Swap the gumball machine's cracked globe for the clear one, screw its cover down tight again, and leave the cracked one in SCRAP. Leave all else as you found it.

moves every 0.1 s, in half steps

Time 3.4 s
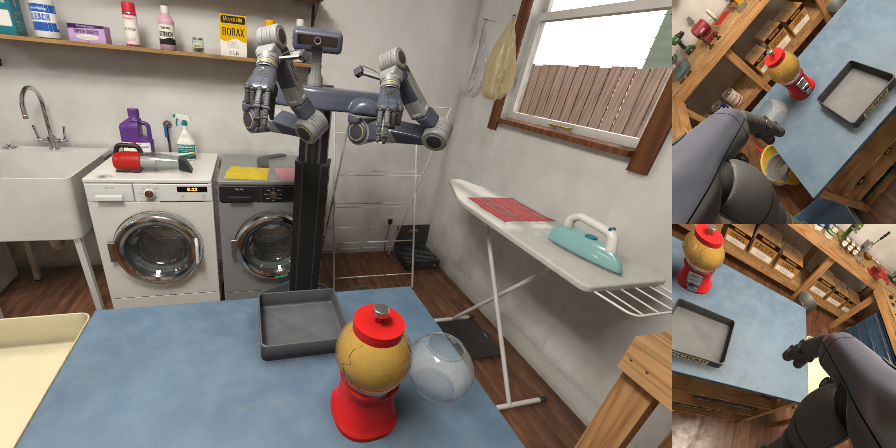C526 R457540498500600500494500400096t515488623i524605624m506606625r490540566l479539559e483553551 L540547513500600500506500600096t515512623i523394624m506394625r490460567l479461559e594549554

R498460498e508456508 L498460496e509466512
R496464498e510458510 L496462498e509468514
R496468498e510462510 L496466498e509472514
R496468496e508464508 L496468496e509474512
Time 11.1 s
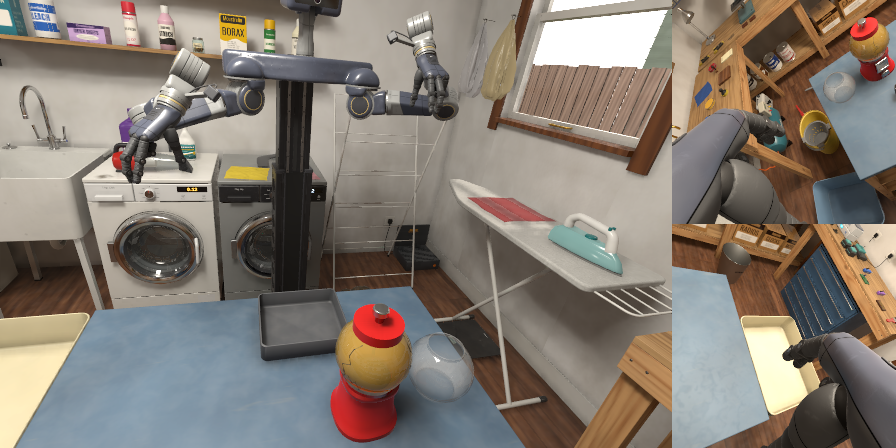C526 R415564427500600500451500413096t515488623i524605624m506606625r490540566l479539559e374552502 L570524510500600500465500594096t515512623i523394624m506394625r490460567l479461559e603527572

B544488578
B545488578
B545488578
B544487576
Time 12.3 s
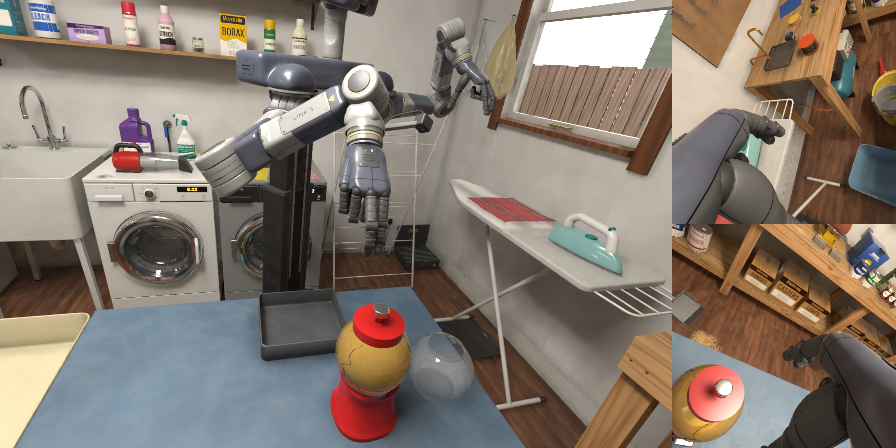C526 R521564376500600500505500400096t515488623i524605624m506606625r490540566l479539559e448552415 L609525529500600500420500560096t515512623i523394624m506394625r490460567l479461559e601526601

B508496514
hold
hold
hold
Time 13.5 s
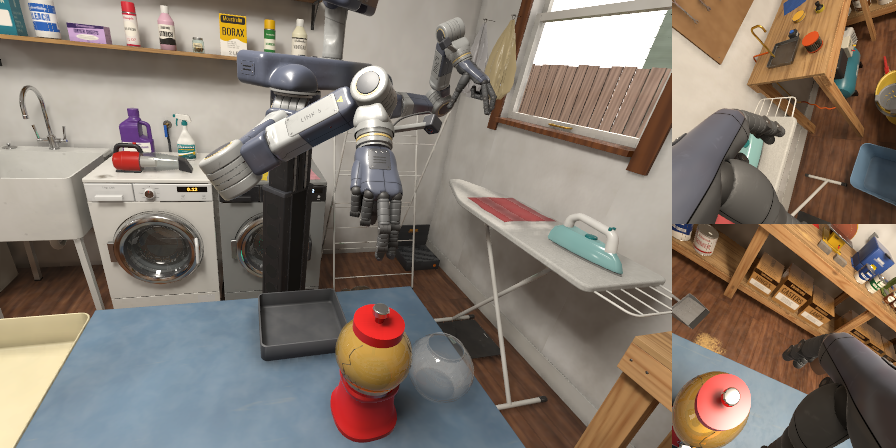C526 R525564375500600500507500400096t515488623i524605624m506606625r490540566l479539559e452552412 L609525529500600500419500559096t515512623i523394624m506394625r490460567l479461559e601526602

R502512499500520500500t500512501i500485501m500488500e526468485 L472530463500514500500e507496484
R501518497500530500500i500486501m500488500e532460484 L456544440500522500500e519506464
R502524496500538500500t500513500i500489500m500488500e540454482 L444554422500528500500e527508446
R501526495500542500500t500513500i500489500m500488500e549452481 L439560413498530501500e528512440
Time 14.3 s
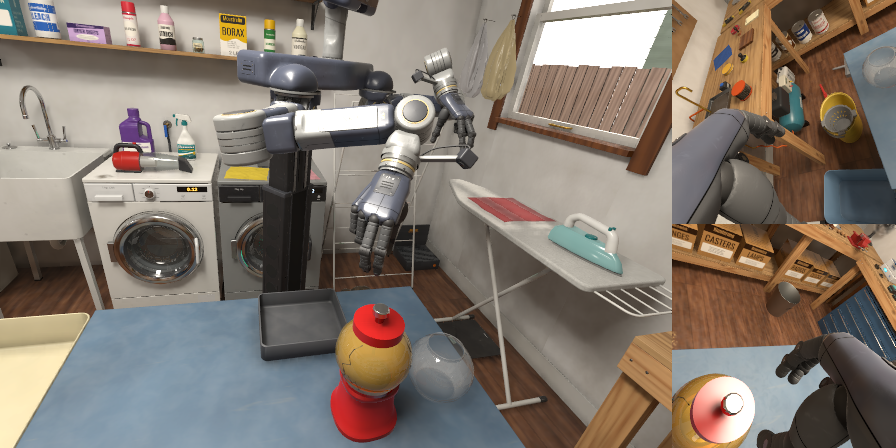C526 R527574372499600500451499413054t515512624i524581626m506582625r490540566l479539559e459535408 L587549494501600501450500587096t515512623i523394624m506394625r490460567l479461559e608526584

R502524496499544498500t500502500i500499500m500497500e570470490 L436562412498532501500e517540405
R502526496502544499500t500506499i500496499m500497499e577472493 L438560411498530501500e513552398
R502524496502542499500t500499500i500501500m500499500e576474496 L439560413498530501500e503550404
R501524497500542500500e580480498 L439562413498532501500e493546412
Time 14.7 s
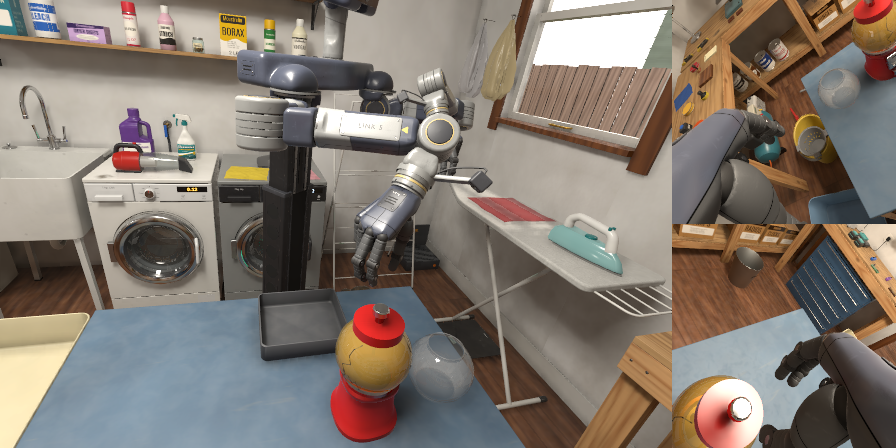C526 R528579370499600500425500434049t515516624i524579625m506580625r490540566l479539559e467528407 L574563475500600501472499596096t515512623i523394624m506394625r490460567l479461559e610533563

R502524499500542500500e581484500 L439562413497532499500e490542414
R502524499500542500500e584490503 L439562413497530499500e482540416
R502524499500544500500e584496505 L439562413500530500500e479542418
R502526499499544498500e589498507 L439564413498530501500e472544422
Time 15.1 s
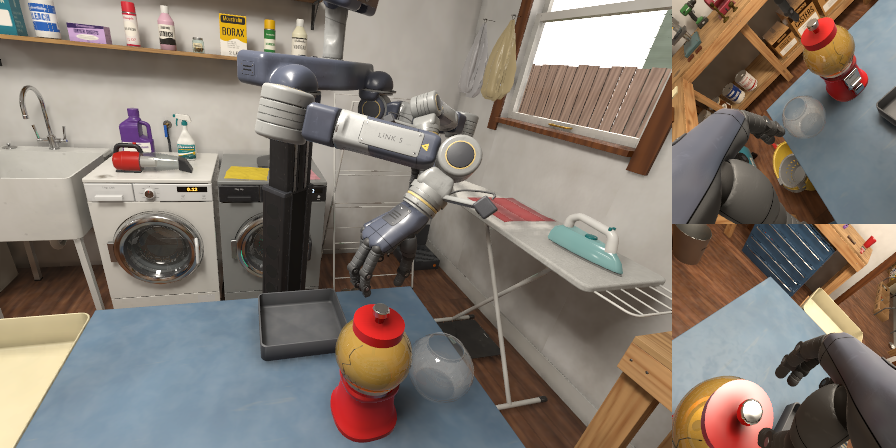C526 R529585369499600500407499463052t515513624i524580626m506580625r490540566l479539559e477523407 L561576455500600501495499600096t515512623i523394624m506394625r490460567l479461559e607540544

R503528498499540498500e586506509 L441564412497530499500e466544425
R500528500500528500500e576522508 L442564414497532499500e460540426
R498530504502518499500 L444562417498530501500e455538429
R497520506 L453548434497524499500
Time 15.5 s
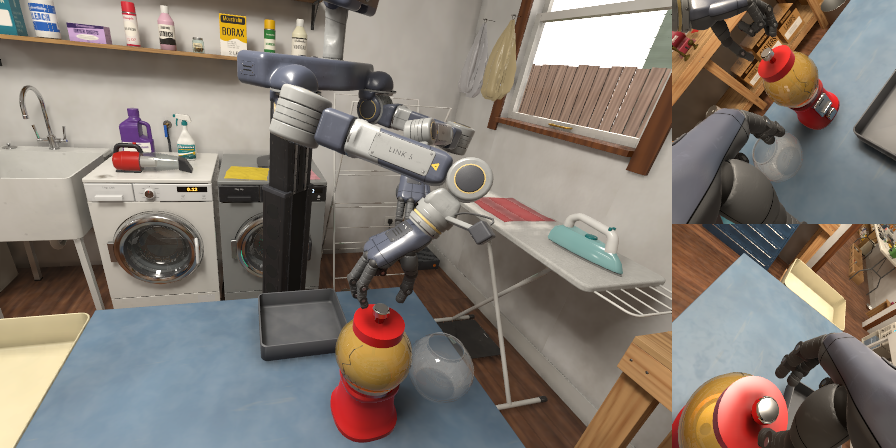C526 R530591368500600501402500482052t515513624i524580626m506580625r490540566l479539559e484524408 L548589436500600500518500598096t515512623i523394624m506394625r490460567l479461559e598546527

R497506506 L468534456497516499500
L484518479498508501500
L495506499
hold
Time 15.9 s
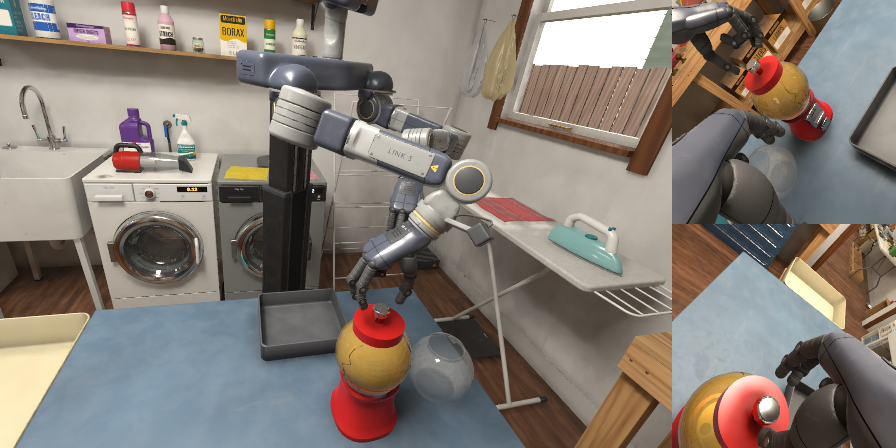C526 R530591368500600500402500481052t515513624i524580626m506580625r490540566l479539559e484524408 L545592431500600500524500597096t515512623i523394624m506394625r490460567l479461559e594549522

hold
R499514507t500504500i500495500m500496500
R502524508t500505500m500495500
R501526506i500495500m500495500
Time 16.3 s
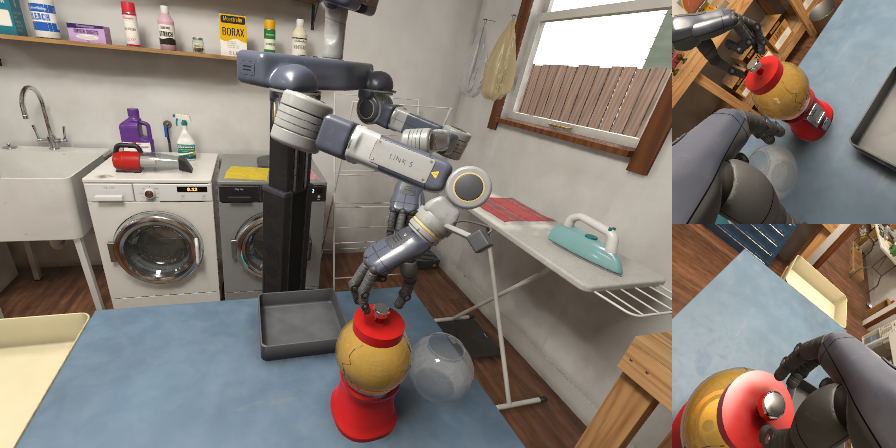C526 R531594368500600501402500481044t515517624i524576626m506576625r490540566l479539559e485526408 L545592431500600500524500597096t515512623i523394624m506394625r490460567l479461559e594549522

R499520505t500504500i500494500m500495500
R498514508t500504500i500494500m500495500
R498506508t500504500i500494500m500495500
R497502506500502500500t500504500i500494500m500495500
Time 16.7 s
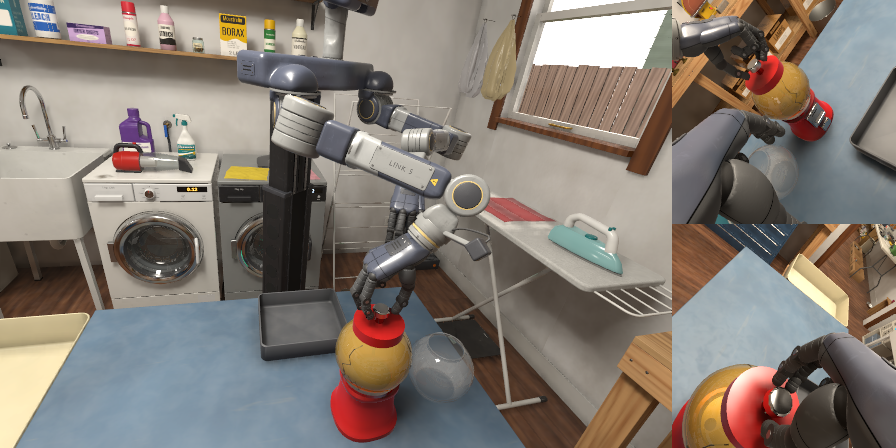C526 R531597368500600501402500482034t515521624i524569626m506570625r490540566l479539559e485528408 L545592431500600500524500597096t515512623i523394624m506394625r490460567l479461559e594549523

R497500506500504500500t500504500i500494500m500495500
R497500506500504500500t500504500i500494500m500495500
R497500506499506498500t500504500i500498500m500495500
Rt500504500m500495500
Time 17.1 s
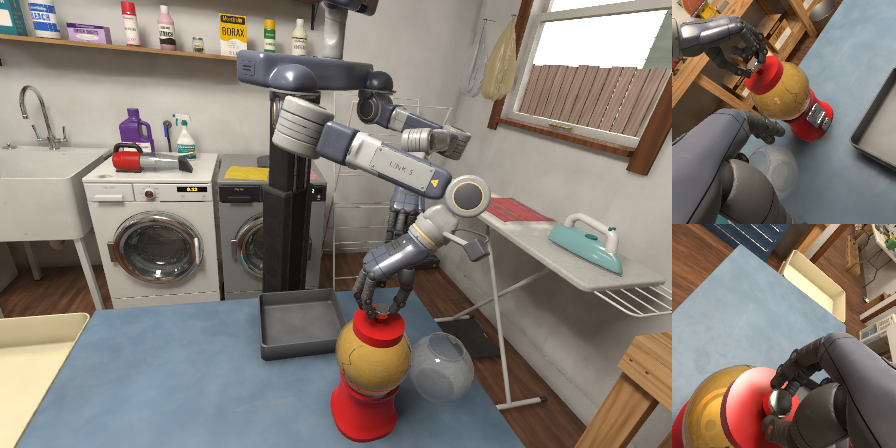C526 R530597368500600500401500485025t515525624i524565626m506565626r490540566l479539559e485528408 L545592431500600500524500597096t515512623i523394624m506394625r490460567l479461559e594549522

R499500505500504500500t500505500m501500500
R499502505t501512497i499491497m500494497r500500499
R499504505500496500500t502524492i498485495m500488494r500500497l500500498
R497504506500490500500i498484495m499487494l501500497
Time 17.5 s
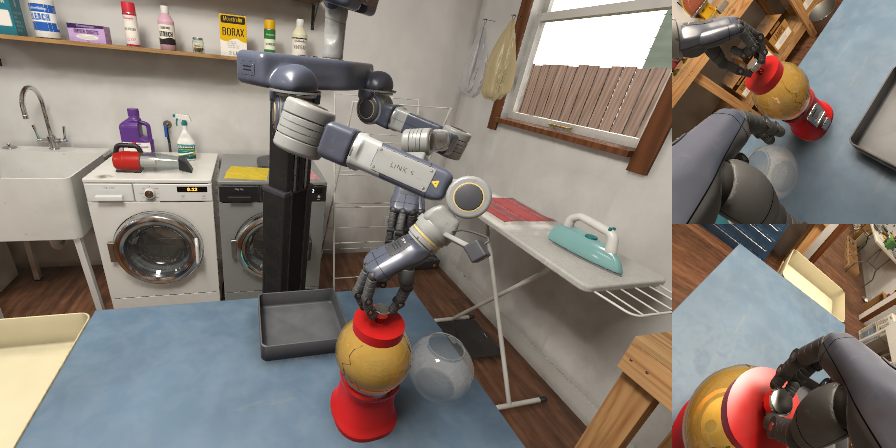C526 R531597368499600500401499485022t515528624i524564626m506565625r490540565l479539559e486528408 L545592431500600500524500597096t515512623i523394624m506394625r490460567l479461559e594549523

R497504506500486500500t502525491m499487494r500500497
R499504505500474500500t502528489i497483494m499486494r500500497l501501497
R499504505499456498500t503531487i497482493m500485493r500500497e513498502
R499504503499426498500t502532487i497481493m500484493r500500497l500500498
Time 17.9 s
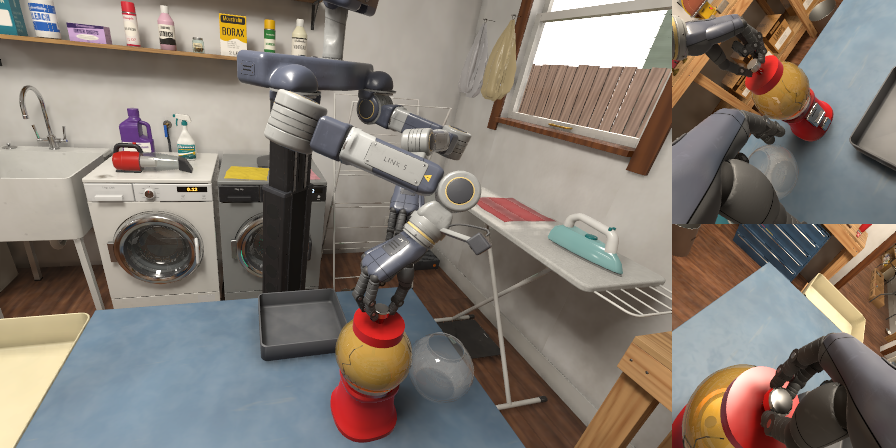C526 R530597369500600500409499459020t520529624i524564626m505562624r490540561l479540555e482526407 L545592431500600500524500597096t515512623i523394624m506394625r490460567l479461559e594549522

R501504502500402500500t499531487r500500497l500500498e468482500
R500504500502392499500t496531487i496480492m500487494l500500498
R502504499502392499500e436506502
R503502501500414500500t493531487i496480493r500501498l500501498
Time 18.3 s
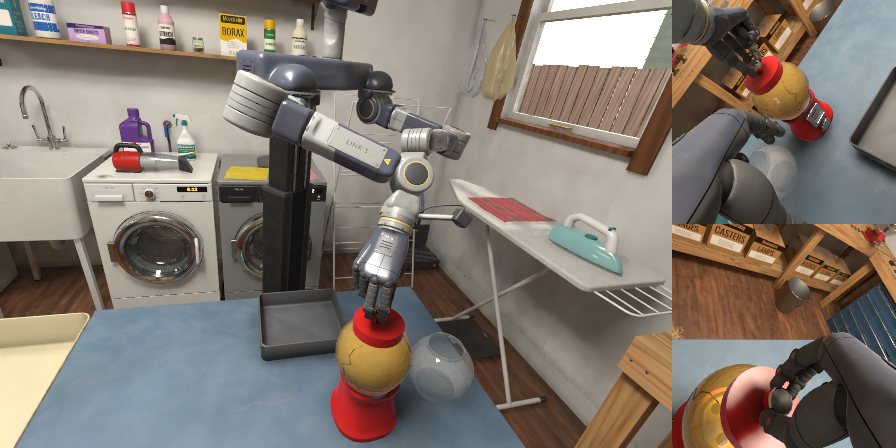C526 R530597368500600500463500407019t520528624i524564625m505562624r490540558l479540552e465521408 L545593431500600500524500597096t515512623i523394624m506394625r490460567l479461559e594549522

R500502504497442499500
R500504504499470498500
R498504504500490500500i496482493m500485493r499502499l500501499
hold
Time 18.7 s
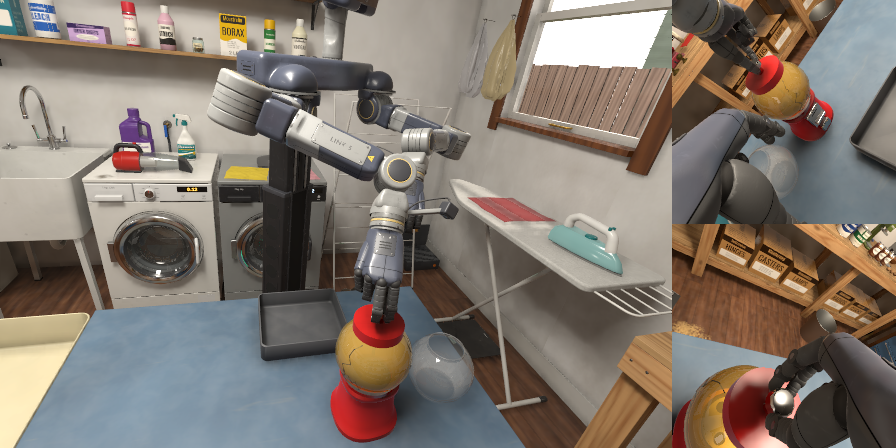C526 R531597368500600500482500402020t514528624i525562625m505564625r490542556l478541551e457521410 L545592431500600500523501597096t515512623i523394624m506394625r490460567l479461559e594549523

R498504504
R498502504500498500500t502529488i496484494m501485494r500501500
R496500505500488500500t502526490i496486495m501487495
R496498505500478500500t502524491i496487495m500488495
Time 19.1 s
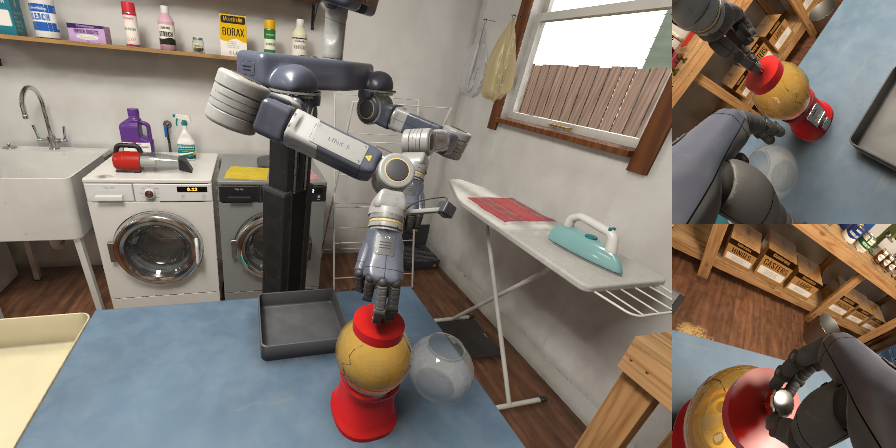C526 R531597368500600500488500401020t514528624i525562625m506564625r490543556l478542551e456521410 L545593431500600500524500597096t515512623i523394624m506394625r490460567l479461559e594549522

R498498504500468500500t502523493i497488496m500488496e505508497
R498498504500458500500t502522493
R496498505500434500500t502521493m500489496e475512505
R496500505502412499500t502521493i497489496e465506511
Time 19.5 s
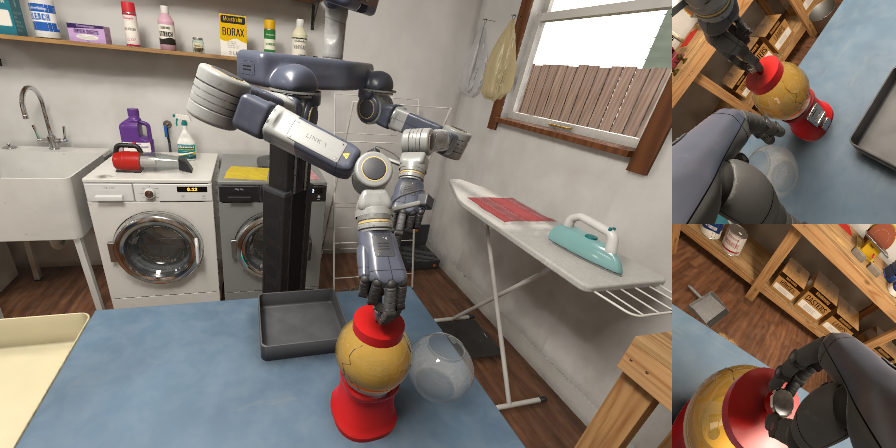C526 R531597368499600500530501405020t514528624i525562626m506564625r490543556l478542551e447520413 L545592431500600500524501597096t515512623i523394624m506394625r490460567l479461559e594549523

R496500505501414497500t502520494e479506507
R495500503499428498500
R497500502499436498500
R497500502500438500500
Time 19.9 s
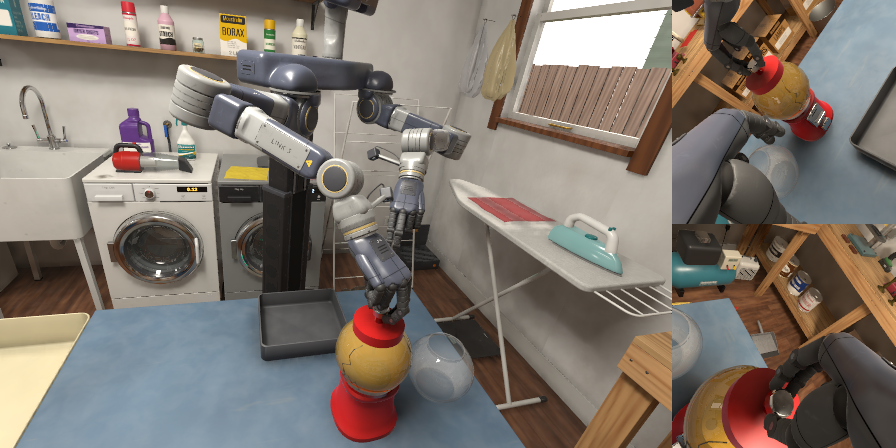C526 R531597368500600500575500434021t515527624i524562625m505564625r490543556l478542551e438521417 L545592431500600500524501597096t515512623i523394624m506394625r490460567l479461559e594549523

R497498502500438500500
R497498502500438500500m501491497e521600481 Le496508498
R498498501499436498500e538612478
R498498501501426497500e563616478
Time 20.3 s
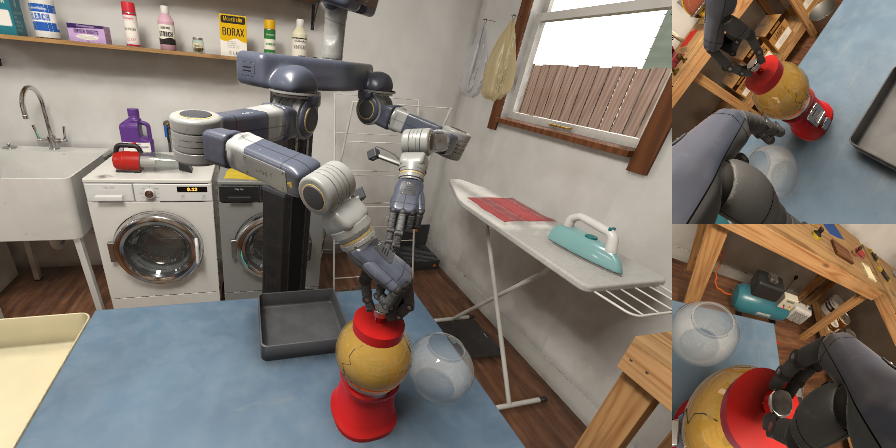C526 R531597368500600499597500478021t516527624i524563625m506563625r490543556l478542551e435540417 L545593431500600500523500597096t515512623i523394624m506394625r490460567l479461559e594550523

R497500502502412499500e596588466
R496502505503402501500
R497502506501394502500
R497500506500410500500
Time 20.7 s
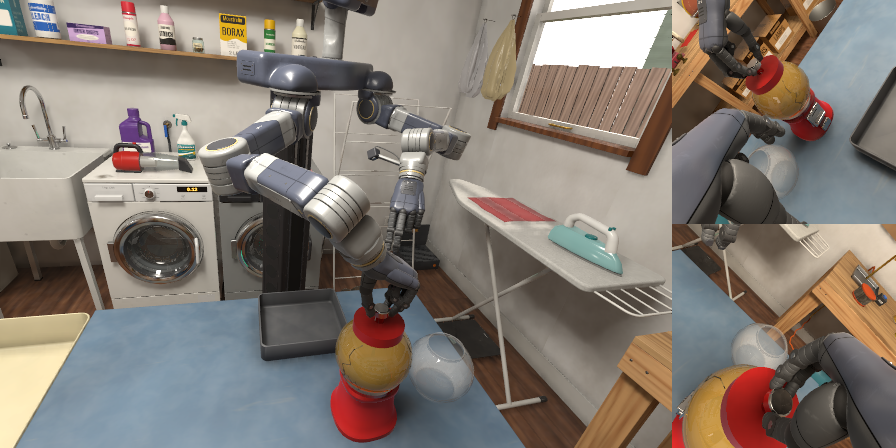C526 R531597368500600500587500549021t517528624i525563626m506564625r490543556l478542551e451550412 L546592431500600500523501597096t515512623i523394624m506394625r490460567l479461559e594549523

R498500508502438499500t498519494
R498500508502464499500
hold
hold
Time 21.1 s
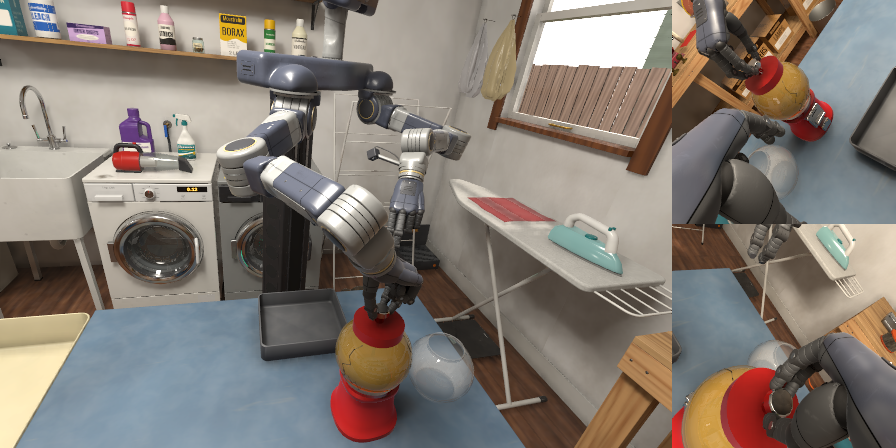C526 R531597368501600500574499567021t516528624i524563625m506564625r490543556l478542551e460549409 L545592431500600500524500597096t515512623i523394624m506394625r490460567l479461559e594549522

hold
R497500506499498503500t499514496i498492497m500493497
R497500506499496503500t500504499i499498499m500498499
R497500506500496500500t500499500i500501500m500501500
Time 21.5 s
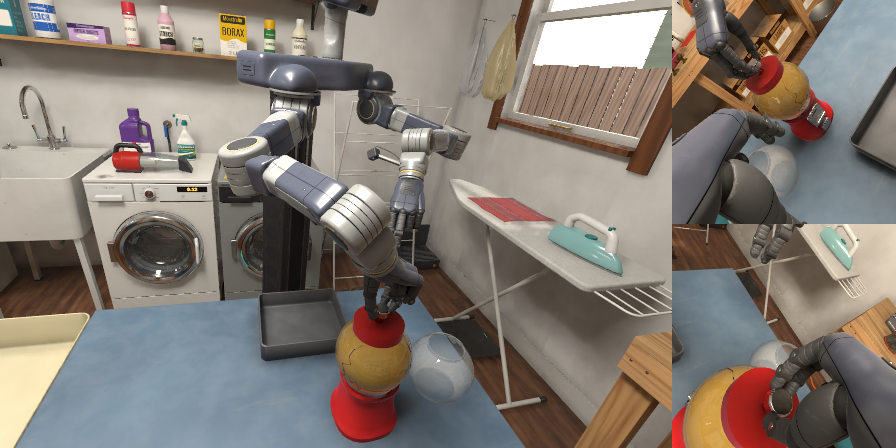C526 R531597368500600500573500568023t516527624i524564625m506565625r490543556l478542551e461548409 L545592431500600500524500597096t515512623i523394624m506394625r490460567l479461559e594549523

Rt500498500i500502500m500502500
R499500507500518500500t500497500i500503500m500503500
R499500505500542500500t500496500i500505500m500505500e497504502
R496500505500572500500t499494500i500506500m500506500r500498504l500499501
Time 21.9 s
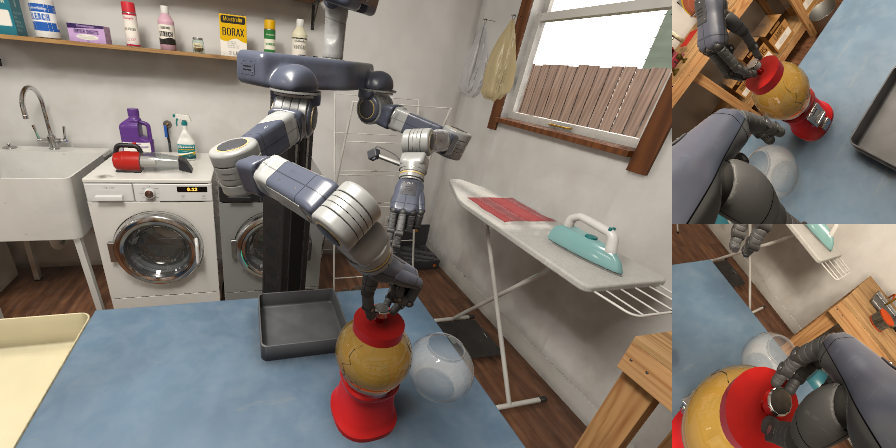C526 R531597368500600500586500551031t516523624i525569626m506569625r490543556l478542551e456549410 L545592431500600500524500597096t515512623i523394624m506394625r490460567l479461559e594549523

R496500505500596500500t499497500i499504500m500504500r500499504l500498505e444512518
R499500505500600500500t499499500r500500505l500499504
R500498504499594498500r500499505l501499506
R501498506499588498500r500499505e481482506
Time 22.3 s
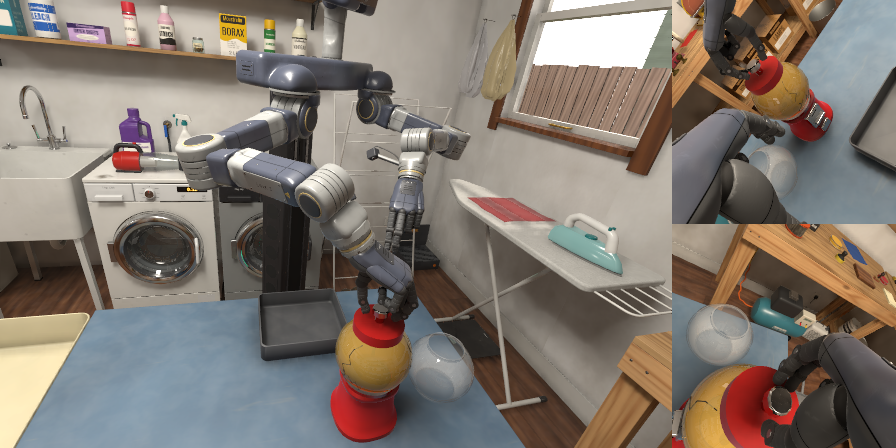C526 R530597368500600500598500480036t515521624i524572626m506572625r490541563l478540556e439551417 L545592431500600500524500597096t515512623i523394624m506394625r490460567l479461559e594549523

R500500504500582500500r500498503l501499504
R500500504500576500500r500500502l500500502
R499500505501574497500e530486480
R498500504501576497500r500500501
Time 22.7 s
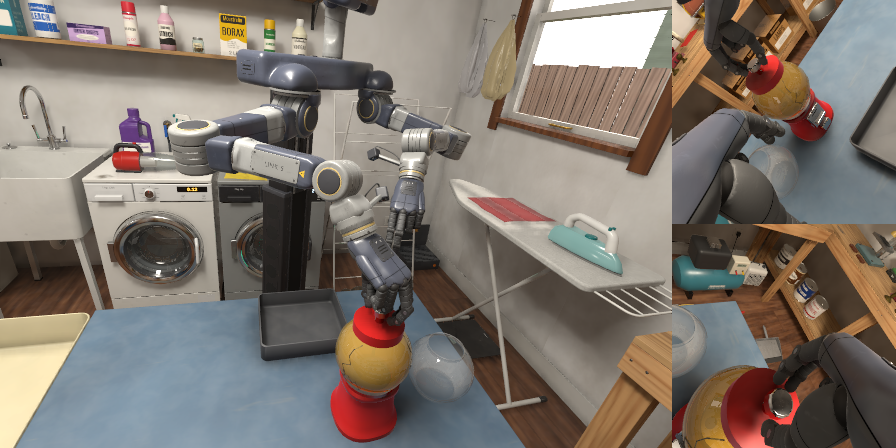C526 R531597368500600500571500429036t515521624i524572626m506572625r490540566l478539559e434545418 L545592431500600500524500597096t515512623i523394624m506394625r490460567l479461559e594549523

R498500504500578500500
R499500503500584500500e576492459
R500500504500594500500
R499500503500602500500e618498453
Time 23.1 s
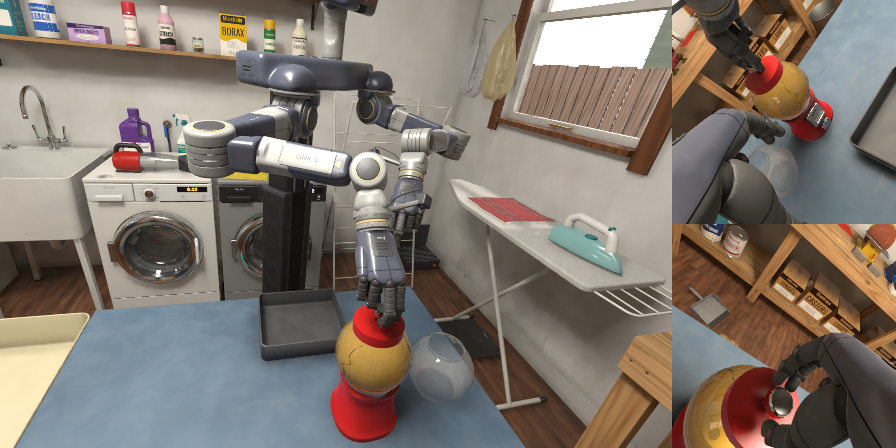C526 R531597368500600500512500401036t515521624i524572626m506572625r490540566l478539559e443543413 L545592431500600500524500597096t515512623i523394624m506394625r490460567l479461559e594549523

R499500503500608500500
R498498504501610502500
R499500505501610502500e645516480
R498502508501610502500
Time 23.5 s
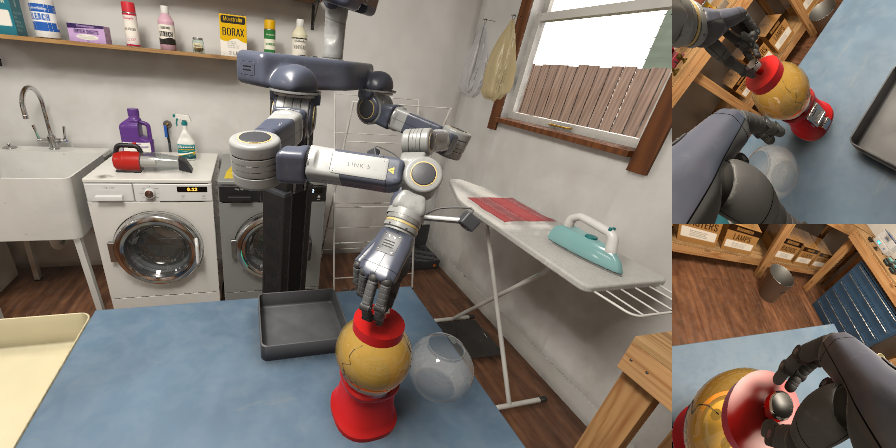C526 R531597367500600499435499424036t515521624i524572626m506572625r490540566l478539559e465545408 L545592431500600500523500597096t515512623i523394624m506394625r490460567l479461559e594549523

R497504511503610501500e635494499
R497504511503594501500e619472503
R497498506500568500500e598472506
R495498507500540500500
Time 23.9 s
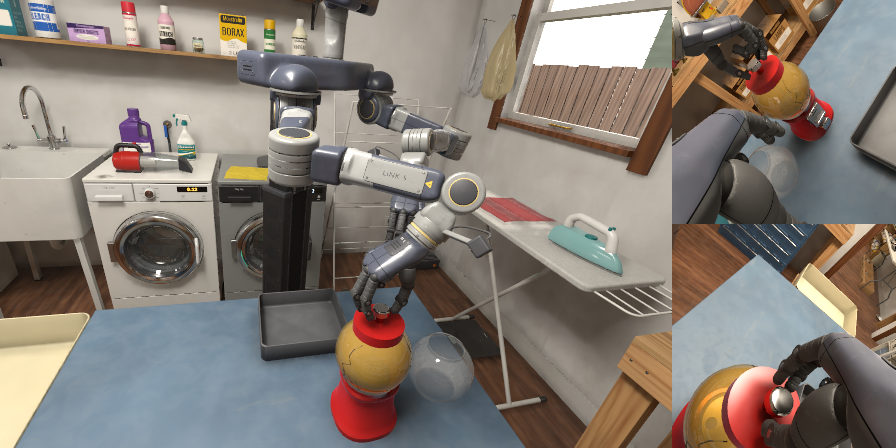C526 R531597368499600500403499477036t515521624i524572626m506572625r490540566l478539559e482541407 L546593431500600500524500597096t515512623i523394624m506394625r490460567l479461559e594549522

R495500507
R497502506502502499500
hold
R499502505500500500500i500499500m500499500
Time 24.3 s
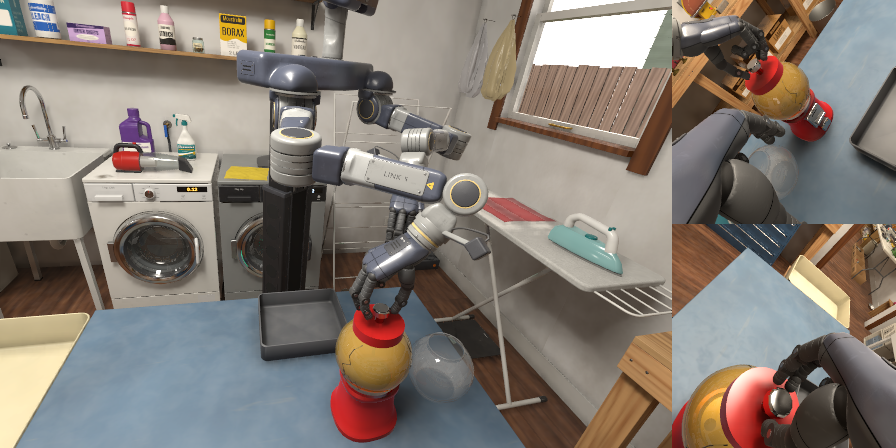C526 R530597368500600500402500480036t515521624i524572626m506572625r490540566l478539559e483541407 L545592431500600500524500597096t515512623i523394624m506394625r490460567l479461559e594549522

Rt500505500i500494500m500495500
R497500506500502500500
R497500506500504500500i500494500m500495500
R497500506500506500500t500504500i500494500m500495500
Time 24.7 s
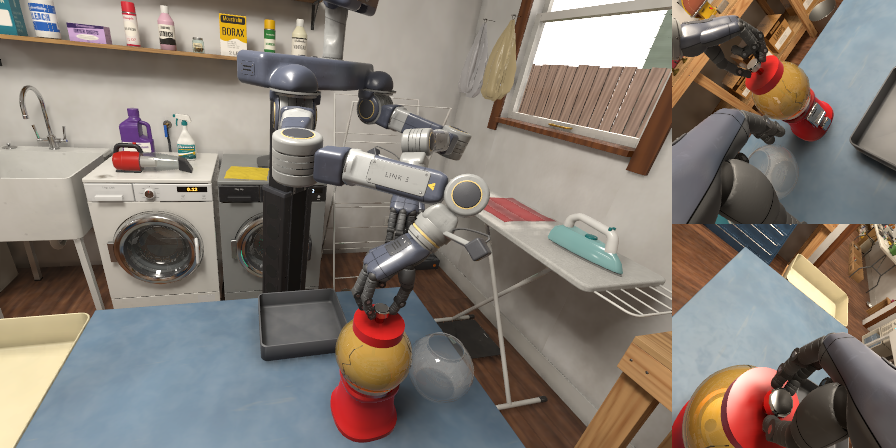C526 R531597368499600500402499482026t515525624i524566626m506567626r490540566l478539559e483541407 L545592431500600500523500597096t515512623i523394624m506394625r490460567l479461559e594549523

Rt500504500i500499500m500495500
R498500508500504500500t500501500i500498500m500499500e551494508
R498500508500506500500t501508498i499494498m500496498r500500499l500500499e549494509
Rt501517495i499490497m500493496r500500497l501500497e551500508
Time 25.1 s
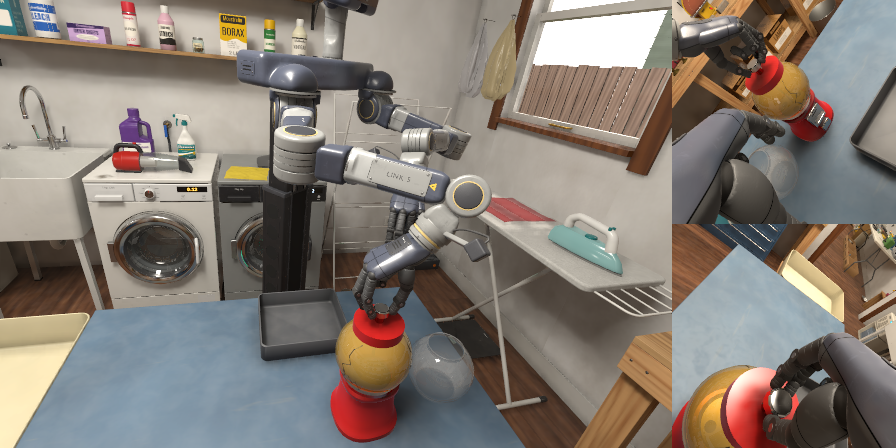C526 R531597368499600500401499486023t515527624i524564626m506565626r490540565l478539559e484540407 L545592431500600500524500597096t515512623i523394624m506394625r490460567l479461559e594549523

R497502506502488499500t502521493i498488496m499490495
R499500505500466500500r500500497
R499500505499436498500t502521494i498487496m499489496r500500497l501500498e496486498
R498500504499410498500l500500498
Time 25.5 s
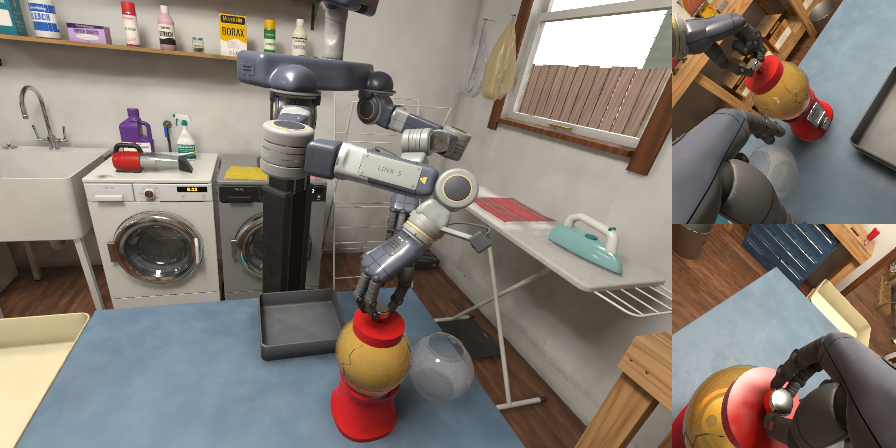C526 R531597368500600500412500452021t515528624i524564626m506564625r490540562l479539556e479538407 L545593431500600500524500597096t515512623i523394624m506394625r490460567l479461559e594549523

R498498504500396500500r500500497l500500498
R499500503500392500500r500500497l500500498e444484502
R499500503500392500500
R499500505500392500500m500491496r500501498l500501498e433490513
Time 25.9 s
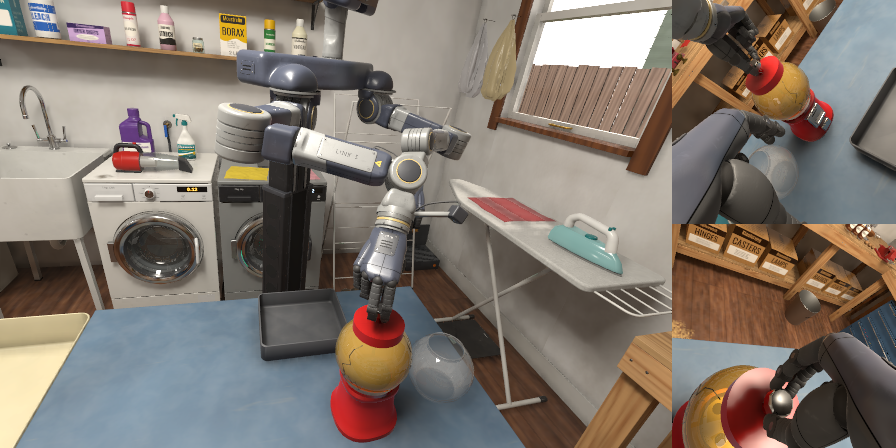C526 R531597368499600500476500403021t515527624i524563625m505564625r490540559l479540553e459533408 L545592431500600500524500597096t515512623i523394624m506394625r490460567l479461559e594549523

R499500505500392500500
R499500505501394497500e440508520 Le497508499
R498500504501404497500t501521493r499501499l500501499e461500516 Le497510499
R498500504499418498500
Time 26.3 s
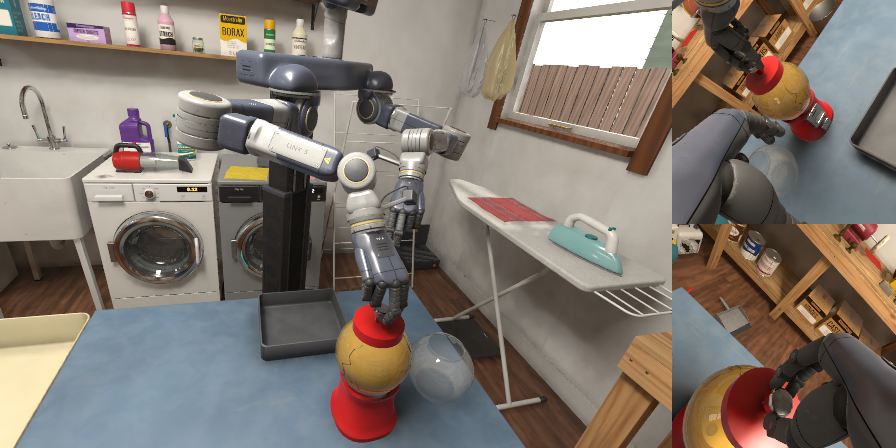C526 R531597368499600500549500413021t516528624i524563626m506564625r490541557l478541552e440531415 L545592431500600500524500597096t515512623i523394624m506394625r490460567l479461559e594550523

R498500504500426500500e500514500 Le497508499
R499500503502430499500r500501499l500501499
R499500503501432497500
R498500504501432497500
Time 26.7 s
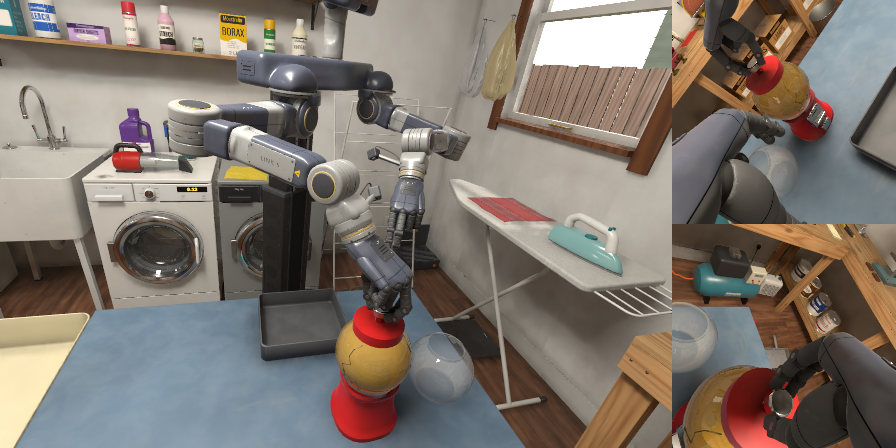C526 R531597368500600500587500450021t515528624i524563626m506564625r490542556l478542551e434535418 L545592431500600500524501597096t515512623i523394624m506394625r490460567l479461559e594550523

R499500503500430500500
R499498503498420501500e569584475
R499500503499410498500e594580467
R498502504502402499500
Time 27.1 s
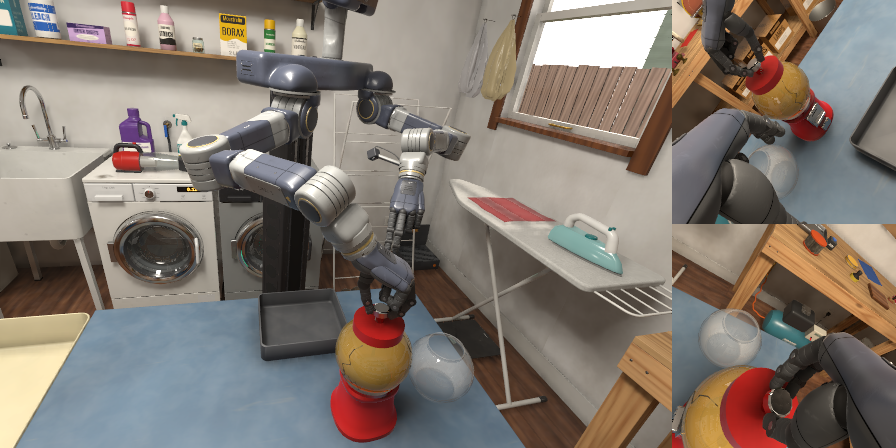C526 R531597368501600500599499511021t516528624i524563626m506563625r490542556l478542551e441551416 L545592431500600500524500597096t515512623i523394624m506394625r490460567l479461559e594550523

R499502505500396500500
R497500506500410500500
R498500508500432500500
R498500508499460503500
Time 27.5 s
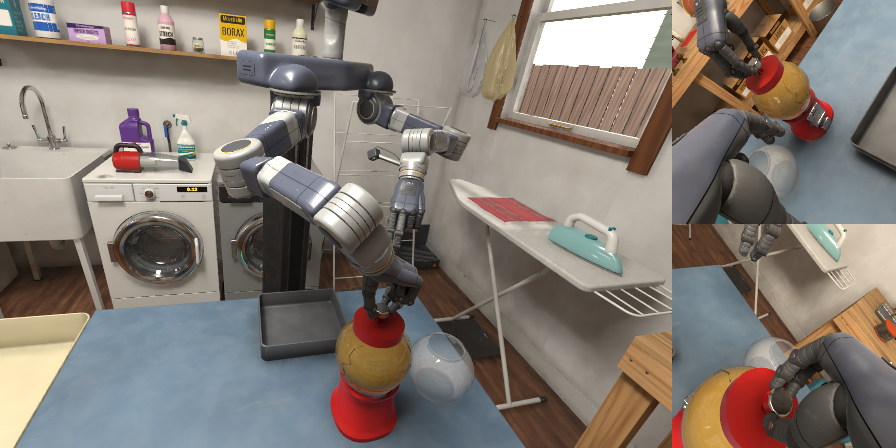C526 R531597368501600501576499565021t516528624i524563626m506563625r490542556l478542551e459550409 L546593431500600500523500597096t515512623i523394624m506394625r490460567l479461559e594550523

hold
hold
R497500506500500500500t499521493m501492497r500501499
hold
